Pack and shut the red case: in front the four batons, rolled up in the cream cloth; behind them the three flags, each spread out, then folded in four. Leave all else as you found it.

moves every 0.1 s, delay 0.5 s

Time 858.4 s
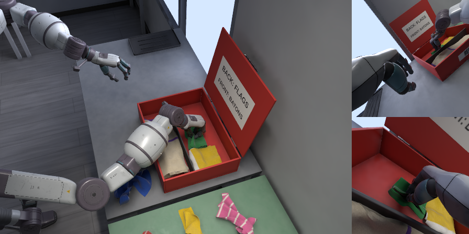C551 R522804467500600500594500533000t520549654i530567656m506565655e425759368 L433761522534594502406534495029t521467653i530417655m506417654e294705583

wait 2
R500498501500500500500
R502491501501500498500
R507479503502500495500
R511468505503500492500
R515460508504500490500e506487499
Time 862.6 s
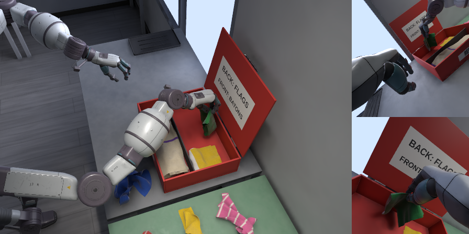C551 R540765474535593513588463530000t520549654i530567656m506565655e430748369 L433761522534594502406534495029t521467653i530417655m506417654e294705583

R460505485496500512500e500501483
R463506488496500512500
R469506489496500511500
R478506493496499509500
R485507495497499507500
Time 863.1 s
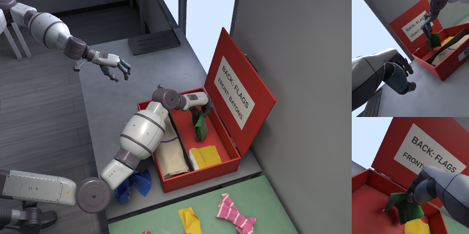C551 R527767469523597508592475532000t520549654i530567656m506565655e429751362 L433761522534594502406534495029t521467653i530417655m506417654e294705583

R493509498498500505500
R500510500499500504500
R508511503499500503500
R515511506499500503500
R520512508499500503500
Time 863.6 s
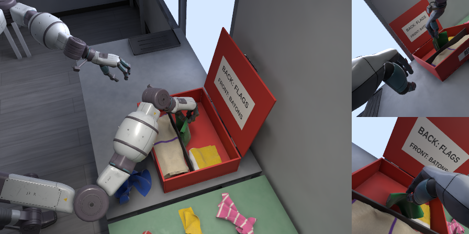C551 R512770464508600503594491533000t520549654i530567656m506565655e429752357 L433761522534594502406534495029t521467653i530417655m506417654e294705583

R523513508499500502500
R524516509499500502500
R525520509
R525524509e501495522
R523525508
